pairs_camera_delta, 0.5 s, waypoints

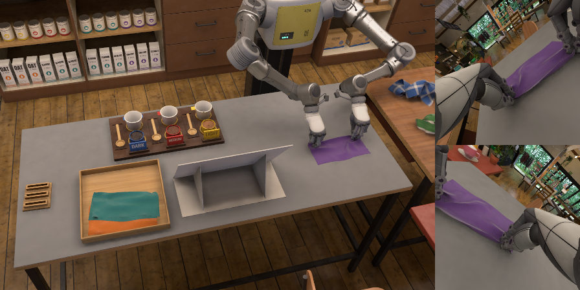R 430 -7 1909, -2 73 68, 25 66 -70, 0, tips 17 43 136, 26 55 136, 7 55 136, -11 47 60. L 615 -41 1947, 0 81 59, -17 -58 80, 0, tips 17 -41 135, 26 -54 136, 7 -54 136, -11 -45 61. Base. Camera 2231, 3 -67 -74

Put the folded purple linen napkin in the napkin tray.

R: position x=+0 y=-4 z=-4 rotation rx=+0.3 ry=+0.0 rz=+0.1 thumb thumb_x=+3 thumb_y=+21 thumb_z=-7 index index_x=-2 index_y=-8 index_z=-3 middle middle_x=-1 middle_y=-8 middle_z=-4 ring ring_x=+0 ring_y=-1 ring_z=+0 | L: position x=+0 y=-4 z=-4 rotation rx=-0.1 ry=-0.3 rz=-0.4 grip=+1 thumb thumb_x=+2 thumb_y=-19 thumb_z=-7 index index_x=-3 index_y=+10 index_z=-3 middle middle_x=-1 middle_y=+9 middle_z=-5 ring ring_x=+0 ring_y=-1 ring_z=+0 | base forward=+0 left=+0 turn_left=+0.0
